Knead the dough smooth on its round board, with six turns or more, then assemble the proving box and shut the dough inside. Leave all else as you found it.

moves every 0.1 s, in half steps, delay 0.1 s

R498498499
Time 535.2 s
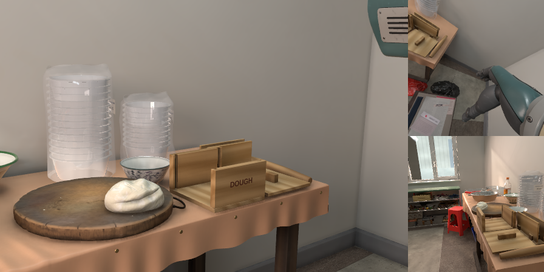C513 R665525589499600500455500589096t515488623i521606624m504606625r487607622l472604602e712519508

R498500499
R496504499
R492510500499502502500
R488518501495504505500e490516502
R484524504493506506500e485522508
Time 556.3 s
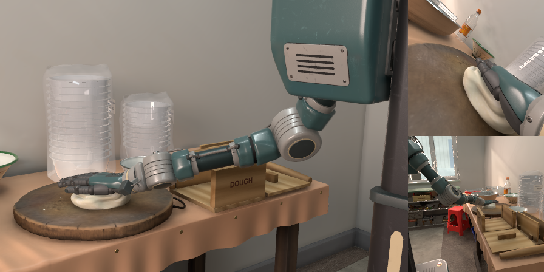C513 R432613537457588518418453532029t556604574i527643597m504653602r482645597l460625582e553561527

R501476512501498494500m500501500
R502438510503494485500t498500500i500500499l500499501
R504414507503490479500t500500499
R510422500502486473500t501500499i500501499e485428574
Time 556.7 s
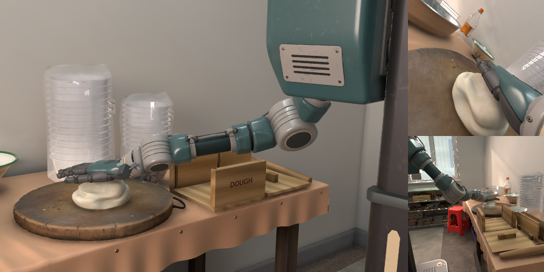C513 R432604539464592518413460529030t554604576i527643597m504654602r482645597l461622586e553557534

R516438498503484470500e480428564
R516446498503484470500l500501500
R514450499503484470500t500501499
R514450499503484470500
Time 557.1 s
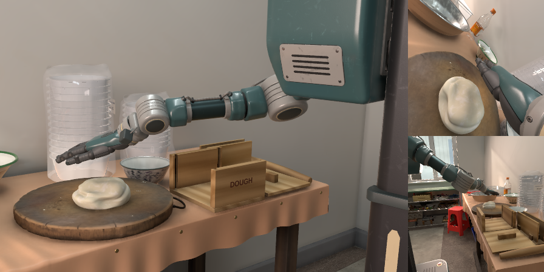C513 R436591540483597518404479517031t555603575i527644597m504654602r482645597l460623585e550542548

R514454499504484472500l500500499
R512462497503486477500t501500500l499501498
R510474498502490483500l500500499
R503488497
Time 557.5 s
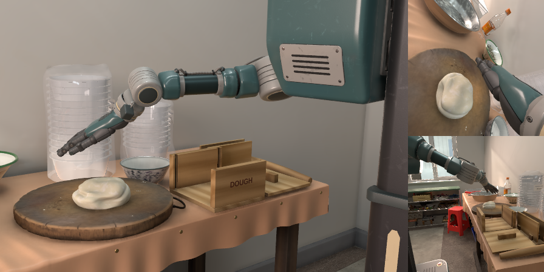C513 R440582540499598520400498506030t556604574i527644597m504654602r482645597l460624584e546532553

Rl500499501
Rt499500500
R501500498
Rt502499501i500499501m500502498
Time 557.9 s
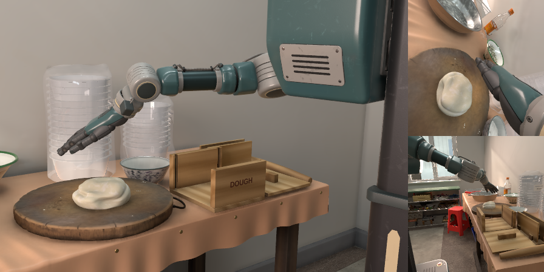C513 R440582540501598520400500505030t556604574i527644597m504654602r482645597l460623585e545530554

Rt522482508i498496504m500499500
Rt530450524i496492507m500492505r502497503l502501500
Rt513417537i495489508m500481507r503494504l505501500
Rt471397534i496491506m500479506r504489506l508501500
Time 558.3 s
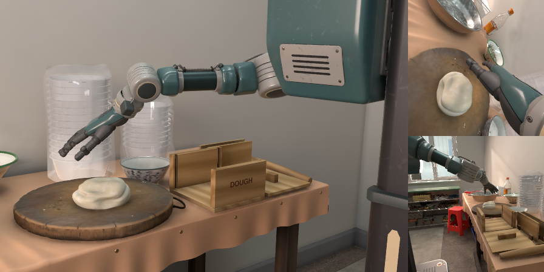C513 R441582540501598520400500505053t580576589i524638602m504649607r483643599l461624584e545530554

Rt437405512i498494503m500486499r503492503l507501499
Rt443441498r502496501
Rt466469489i500499501r501497501l502501499
Rt486488492
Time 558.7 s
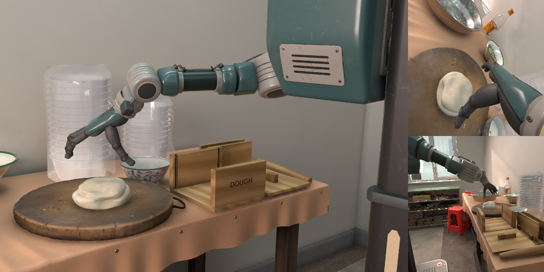C513 R441582540501598520400500505096t524472612i521630607m504630608r487634603l468625584e545530554

hold
Rt496498497r500499500
R499500496502498500500
R501504496508490500500
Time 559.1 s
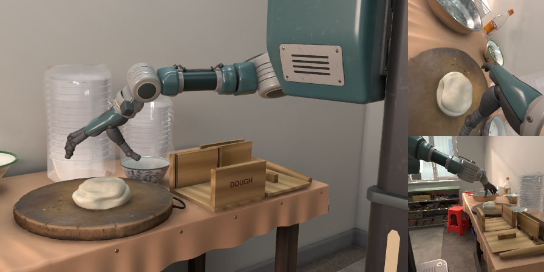C513 R441582540501598520400500505096t516464607i521630607m504630608r487631604l469625583e545530554

R501508494513484503500
R502512491517478504500
R502514489521474503500e505494505
R502514491521472503500
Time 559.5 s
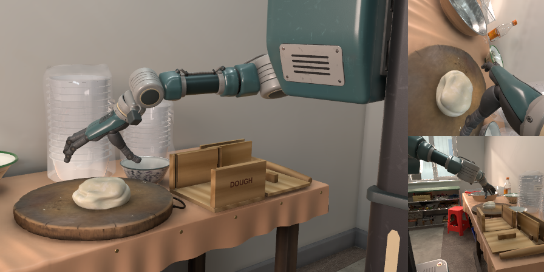C513 R441584539495595530400498491096t515464607i521630607m504630608r487631604l469625583e546530554

R502512491521472503500
R502514491521474503500
R502518491522474505500
R502524491522472505500
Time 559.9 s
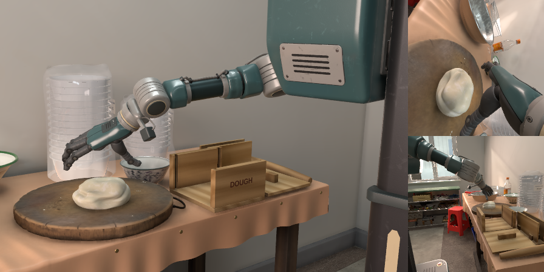C513 R440587538483588545405498468096t515464607i521630607m504630608r487631604l469625583e548530555

R503536493519476504500
R503556495513484501500
R501566496506492501500t500505504i500494505m500495504r500495505l501496505
R501558496t500511508i500488509m500489509r500489509l502491510
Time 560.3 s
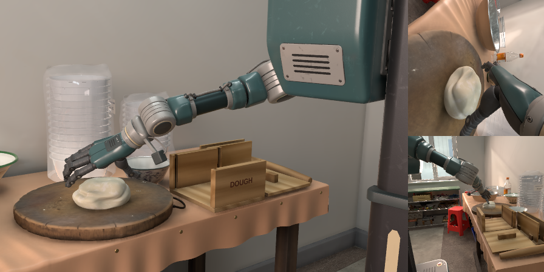C513 R440598538475583551410500456096t515464607i521629608m504630609r487630605l469625584e548534553

R501538498t500512509i500487510m500488510r500488510l502490511
Rt501509507i500487509m500488509r500487509l502489510
R502506500t502508505i500487508m500488508r500488508l501489509
Rt502501502i500485508m500487507r500487507l500489508
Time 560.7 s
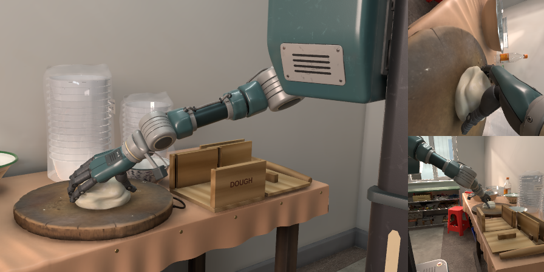C513 R440602537475582551410500456096t514473615i521618618m504617620r487615617l472611597e548537551

Rt502494494i500498500m500486505r500488504l500490507
Rm500485503r500488502l500490506
Rm500486502r500489501l501492504
Rt501508505i501493503m500499500r500502501l500502499
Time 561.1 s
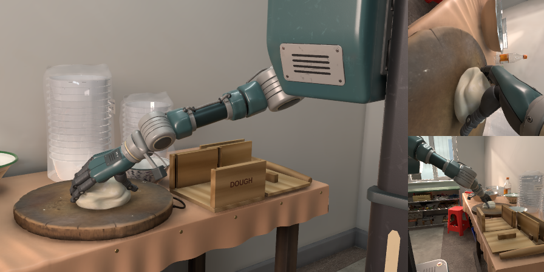C513 R440602537474582550411499455096t514466608i520616618m504608624r487603621l472600605e548537551

Rt501521513i500485507m500496501
Rt502533515i500477508m500492501
R504506501500502498500t502536512i500477507m501487502
R504506501496506499500t503535507i500476506m501486503r500496500l500499501
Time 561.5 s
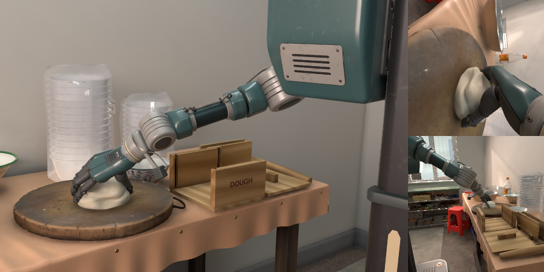C513 R440602537474582550410499456096t514482619i520607622m503606624r487606622l472603603e548537551

R503504503492514500500t502536504i500474506m501483501r500493500l501496502
R503504503488518503500t502539502i500473504m500481500r500488500l501492504
R501504504484522504500t502535501r500490500l501493504
R501504504482524504500t503539501i501471498m500479498r500490500l500492504
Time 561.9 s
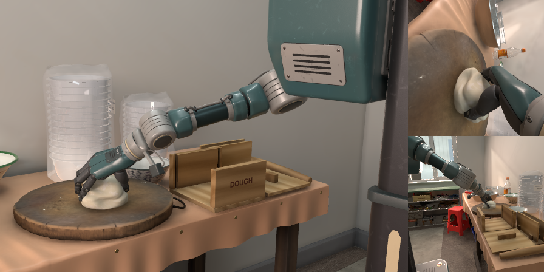C513 R440602537477586546407495464083t512498624i520595627m504595625r487598622l472598606e549538550

R500502502482524504500t505540501i501473497m500481498r500487500l500490503e504512493
R500500502482524504500t506539500i500475497m500483498r500487500l500491502
R500500500483524506500t507538497i500479497m499485498r500488500l500492501
R500498500483524506500t507538495m499486498r500494500l500495500
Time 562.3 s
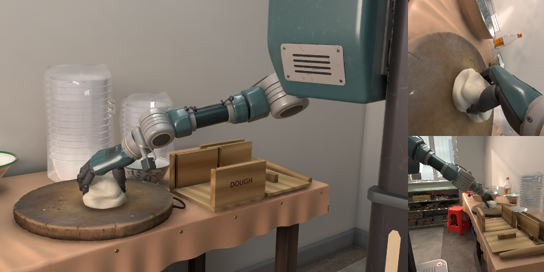C513 R440601538483591537402488484063t509506626i520582626m505584625r487588622l473586609e551542548

R500496500481524507500i500481497r500494500l500496500
R498492499480526509500t507535494i500481497m500487498l500495500
R498488499478530509500t507534493i500480496m500486497l500494500
R497486497477530507500t507533492i500480496m500486497r500495500l500494500
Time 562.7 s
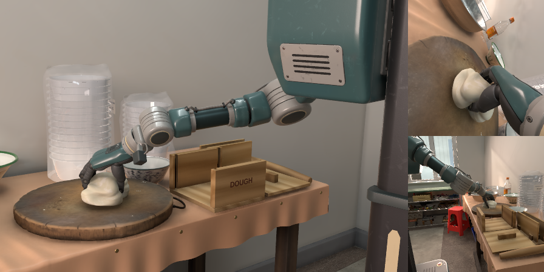C513 R440600538485595528401484502052t511514626i520579625m504581625r487586622l472582609e552544547

R497484497477530507500t506533491i500479496m500485497r500495499l500493500
R498482499476532510500t505533490i500476495m500481497l500489500
R498482499478532509500t504527492i500479496m500483497l500488500
R498484499477530507500t502519495i500487498m500490498r500497500l501494500
